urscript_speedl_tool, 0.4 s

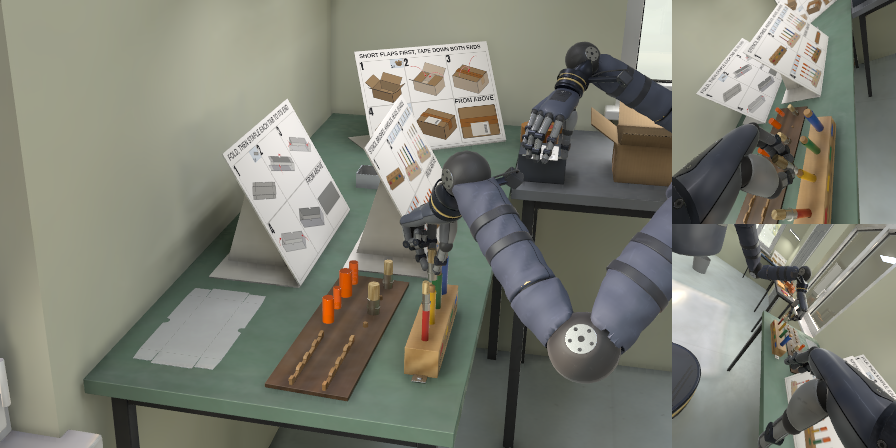R 443 595 1801, -12 98 -16, -58 -21 -79, 96, tips 15 -12 123, 21 106 124, 4 106 125, -13 107 122, -28 104 102. L 164 659 1412, 0 100 0, 43 0 -90, 6, tips 15 -38 123, 24 -59 125, 6 -59 124, -11 -43 56, -22 -42 51. Base. Camera 1618, 0 38 92, 100 0 0

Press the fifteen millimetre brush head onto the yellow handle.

speedl(in_tool([0.000, 0.000, 0.000, 0.00, 0.00, 0.00]), a=5) # right
rq_move(0) # right
set_thumb([0.000, 0.000, 0.000]) # right
set_index([0.000, 0.000, 0.000]) # right
set_middle([0.000, 0.000, 0.000]) # right
set_ring([0.000, 0.000, 0.000]) # right
set_little([0.000, 0.000, 0.000]) # right
speedl(in_tool([-0.005, 0.008, 0.007, 0.29, 0.00, 0.00]), a=5) # left
rq_move(255) # left
set_thumb([0.002, -0.005, -0.001]) # left
set_index([-0.001, 0.002, -0.003]) # left
set_middle([0.000, 0.003, 0.000]) # left
set_ring([0.000, 0.000, 0.000]) # left
set_little([0.000, 0.000, 0.000]) # left
set_base([0.000, 0.000, 0.000])
